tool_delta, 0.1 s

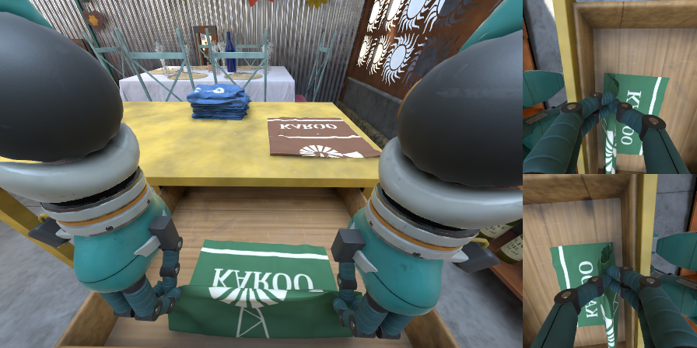R 113 266 76, -1 100 -5, -4 -5 -100, 0, tips 0 -6 145, 12 4 146, -12 4 146. L -125 260 88, -1 100 -6, 5 6 100, 0, tips 0 6 145, 12 -1 145, -12 -5 147. Base. Head 0 38. Camera 1054, 0 62 79, 100 0 0

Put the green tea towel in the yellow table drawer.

R500491497499500500500t500525484i500482490m500480489 L500509498t500476485i500517490m500520489 B500500500 E500499
